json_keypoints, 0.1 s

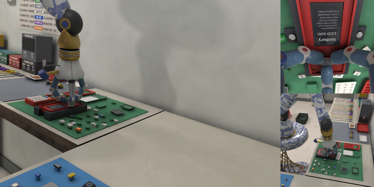R 443 -155 879, 13 5 -99, 57 82 11, 14, tips 0 -15 133, 13 7 133, -14 7 132. Base. Camera -83 -678 1122, 86 45 -24, 49 -86 13
{"arm": {"points": [428.0, -160.6, 997.6, 433.6, -168.3, 876.8, 452.8, -140.8, 880.6], "thumb": [0.0, -14.7, 132.9], "index": [12.7, 7.0, 133.0], "middle": [-13.5, 7.4, 131.9]}, "base": [0.0, 0.0, 0.000]}

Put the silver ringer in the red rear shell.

{"arm": {"points": [427.3, -158.8, 996.6, 436.1, -163.7, 876.6, 447.4, -147.3, 878.4], "thumb": [0.0, -11.5, 131.2], "index": [6.6, 3.9, 128.6], "middle": [-7.7, 4.6, 127.7]}, "base": [0.0, 0.1, 0.000]}
